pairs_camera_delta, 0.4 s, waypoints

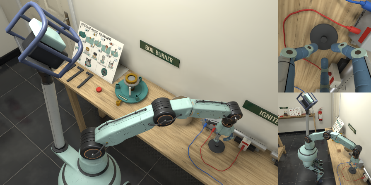R 449 251 1400, 1 64 77, 75 -51 42, 33, tips 0 -25 147, 21 12 146, -21 12 147. Base. Camera 1330, 0 -64 -76

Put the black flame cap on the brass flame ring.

position x=+0 y=+47 z=+52 rotation rx=+0.0 ry=+0.1 rz=+0.0 grip=+1 thumb thumb_x=+0 thumb_y=+0 thumb_z=-1 index index_x=+0 index_y=+0 index_z=+0 middle middle_x=-1 middle_y=+0 middle_z=-1 | base forward=+0 left=+0 turn_left=+0.0
